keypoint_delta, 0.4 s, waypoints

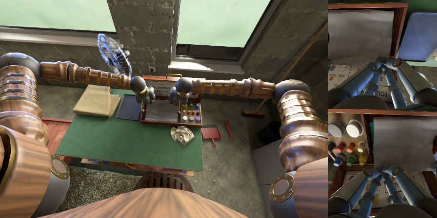R 84 729 526, -5 93 36, -66 -30 69, 0, tips 0 -9 181, 12 -2 181, -2 10 181, -14 3 182. L -108 737 538, 9 94 34, -75 28 -60, 0, tips 0 10 181, 12 4 184, 1 -8 183, -10 -1 183. Camera 1708, 0 85 53, 100 0 0

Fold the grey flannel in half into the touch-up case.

R500513509501497506501497506t500528481i461502470m501460469r542497469 L501513508500498508501497507t500471481i452496467m499545469r544501468
